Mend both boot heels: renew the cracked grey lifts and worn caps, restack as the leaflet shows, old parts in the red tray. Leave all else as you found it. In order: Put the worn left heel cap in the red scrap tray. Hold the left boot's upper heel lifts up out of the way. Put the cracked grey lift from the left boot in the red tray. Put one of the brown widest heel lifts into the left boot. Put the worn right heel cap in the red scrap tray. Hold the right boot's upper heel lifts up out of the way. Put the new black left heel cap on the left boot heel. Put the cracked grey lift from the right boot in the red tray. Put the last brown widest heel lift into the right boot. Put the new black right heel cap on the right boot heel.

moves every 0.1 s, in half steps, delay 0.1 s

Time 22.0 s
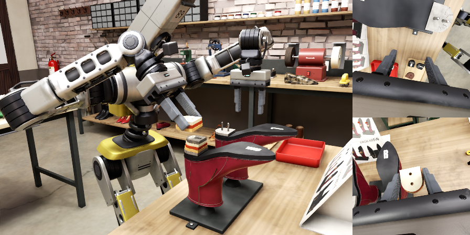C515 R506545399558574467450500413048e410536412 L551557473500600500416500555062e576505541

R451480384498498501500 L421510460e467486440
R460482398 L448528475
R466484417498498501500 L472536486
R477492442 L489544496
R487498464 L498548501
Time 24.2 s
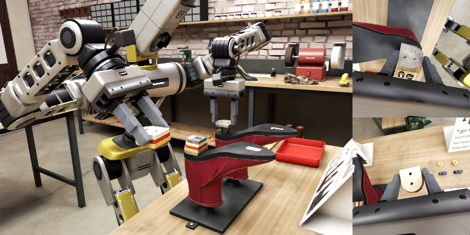C515 R492539365559574468452500412048e406536413 L533563464500600500416500555051e569502526

L540470533500512500500
L562474552500518500500e528504569
L582492562500524500500e536518582
L593510564502528499500e537532584
L599534557502530499500e534546577
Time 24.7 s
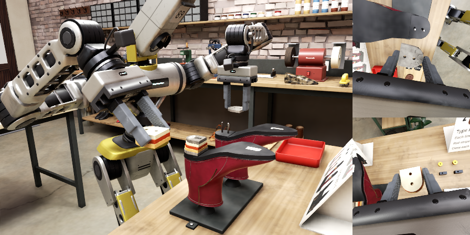C515 R492539365559574468452500412048e406536413 L546556474500600499425500566051e575504540

L599550551502530499500e529552570
L595562543502530499500e522550560
L591568539499530498500e516548552
L592572536499530498500e512548547
L592572536500528500500e508544542
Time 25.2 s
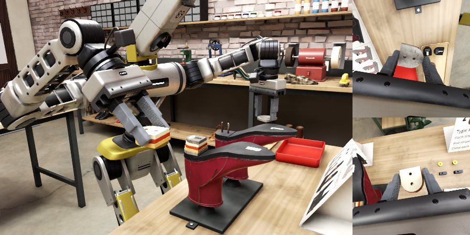C515 R492539365559574468452500412048e406536413 L572569488500600500447500585051e583517559

L591572534500526500500e505540537
L592572536499524498500e503534531
L592570536499522498500
L589566533499522498500
L576558530499518498500
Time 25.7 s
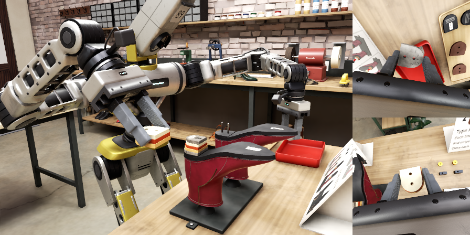C515 R492539365559574468452500412048e406536413 L598589498499600500468500595051e584528568

L561546526499512498500
L540530517500508500500
L524518509502506499500
L510510502
hold
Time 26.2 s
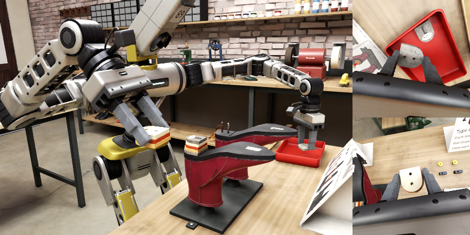C515 R492539365559574468452500412048e406536413 L613601504500600500479499598051e585532569

hold
hold
L499514498
L499530498498500501500
L500540500
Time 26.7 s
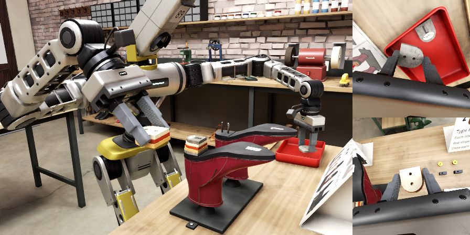C515 R492539365559574468452500412048e406536413 L613603503500600500480500598051e585533568

L502540499
L500534500e502506490
L500524500e501500493
L500512500
L500508500500500500510
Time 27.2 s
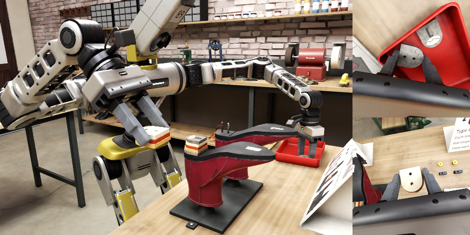C515 R492539365559574468452500412048e406536413 L613612503500600500480500598051e585535566

L500504500500500500509
hold
hold
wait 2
L500480500
L500460500
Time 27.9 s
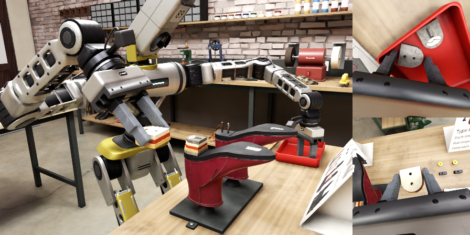C515 R492539365559574468452500412048e406536413 L613612503500600500480500598060e585535566

L496454502500496500500
L490458507500488500500
L476468519500470500500
L458474529500450500506
L450478535500434500500
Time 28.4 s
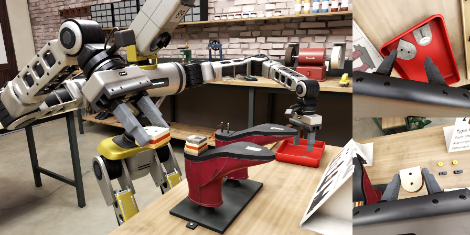C515 R492539365559574468452500412048e406536413 L609602506500600500464500593060e584533571

L448478536500426500500
L450480535501420502500
L454484533501418502500e484500538
L459490531501418502500
L459496531501416502500
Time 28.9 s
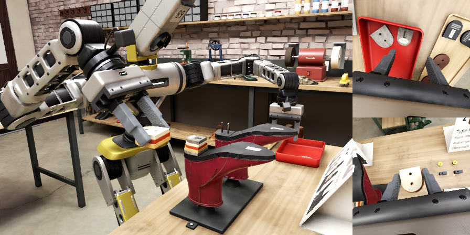C515 R492539365559574468452500412048e406536413 L596596516501600500411501546066e580534585

L459506536501416502500
L460512539500418500500
L458518544500420500500
L457522547501424502500
L458522544501434502500
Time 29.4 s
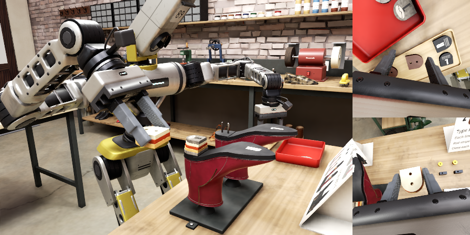C515 R492539365559574468452500412048e406536413 L584599526501600500405500470066e574539596

L462520538500448500500
L474516526500464500500
L485512515501478502500
L493508505501490502500
hold
